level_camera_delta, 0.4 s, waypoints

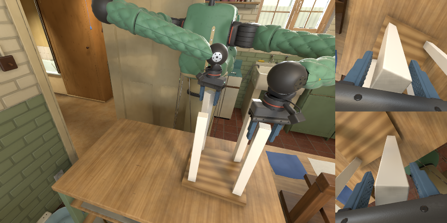R 202 354 677, 0 100 0, -78 0 62, 60. L 325 353 423, 0 100 0, -99 0 13, 60. Camera 700, 2 53 85, 100 -3 0

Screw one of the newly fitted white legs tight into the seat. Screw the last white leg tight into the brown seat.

R501500500500402500500 L500500501500402500500
